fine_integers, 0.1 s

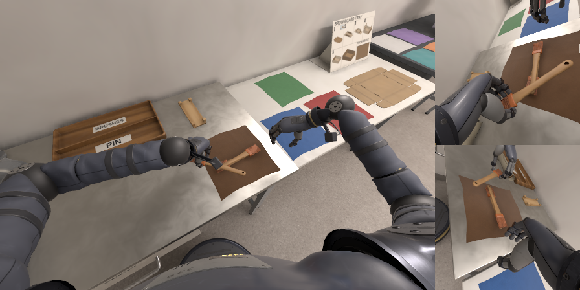R 474 -325 933, 0 -1 -100, 42 91 -1, 50, tips 15 14 124, 21 79 126, 4 79 125, -13 80 122, -28 82 110. L 445 -7 933, 0 0 -100, -87 49 0, 31, tips 14 -23 124, 22 -69 125, 4 -69 125, -13 -69 122, -28 -66 109. Base. Head -9 54. Camera 122 -11 1470, 58 -9 -81, -15 -99 0
47402,-32472,93336,-6738,-30683,82,5020,1505,1399,12378,2108,7945,12577,380,7895,12509,-1256,8007,12188,-2778,8173,10961,44486,-650,93297,-15886,27089,-19,3105,1431,-2313,12445,2157,-6912,12538,370,-6925,12540,-1294,-6865,12174,-2776,-6559,10902,0,0,0,-1511,9498

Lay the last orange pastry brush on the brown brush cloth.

46939,-33626,93317,-4717,-31060,80,5065,1510,1395,12375,2105,8010,12574,376,7906,12508,-1254,8026,12190,-2757,8092,10943,44501,-1978,93183,-17624,25991,-15,1631,1522,-4112,12043,2141,-5942,12314,413,-6434,12349,-1238,-6576,12142,-2759,-6631,10899,-1,0,1,-1508,9496
